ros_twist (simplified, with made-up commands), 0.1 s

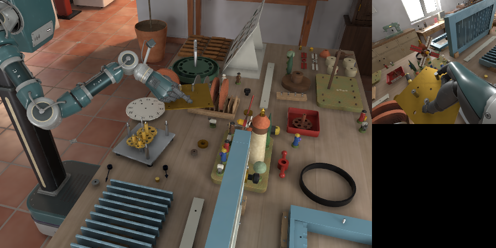R 685 -48 989, 63 48 -61, 61 -79 0, 58, tips 13 -2 125, 12 97 126, 6 45 62, -10 43 56, -21 42 51. Base. Camera 952 -994 1622, -21 76 -62, 97 25 -2

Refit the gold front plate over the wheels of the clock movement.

twist: {linear: {x: -0.006, y: -0.058, z: -0.003}, angular: {x: 0.04, y: -0.02, z: 0.68}}
gripper: {position: 0.043}
thumb: {thumb_x: 0.000, thumb_y: 0.000, thumb_z: 0.000}
index: {index_x: 0.000, index_y: 0.000, index_z: 0.000}
middle: {middle_x: 0.000, middle_y: 0.000, middle_z: 0.000}
ring: {ring_x: 0.000, ring_y: 0.000, ring_z: 0.000}
little: {little_x: 0.000, little_y: 0.000, little_z: 0.000}
cmd_vel: {linear: {x: 0.000, y: 0.000}, angular: {z: 0.00}}
